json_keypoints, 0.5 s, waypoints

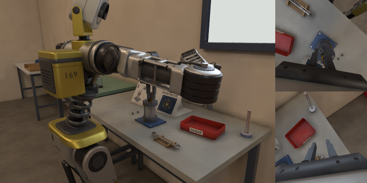R 362 -375 199, 37 -18 -91, -44 -90 0, 32. L 379 -46 160, 0 0 -100, -28 96 0, 20. Base. Camera -364 -765 473, 64 72 -26, 74 -67 -2
{"right": {"points": [318.0, -353.8, 308.4, 373.4, -351.8, 198.8, 350.4, -398.9, 198.9]}, "left": {"points": [378.4, -46.9, 279.6, 373.1, -27.1, 159.7, 384.1, -65.7, 159.5]}, "base": [0.0, 0.0, 0.000]}

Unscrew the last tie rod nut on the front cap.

{"right": {"points": [318.1, -354.4, 307.6, 373.4, -352.3, 198.0, 350.4, -399.5, 198.0]}, "left": {"points": [378.2, -46.1, 263.6, 373.8, -26.9, 143.5, 383.4, -65.9, 143.6]}, "base": [0.3, 0.0, -0.001]}
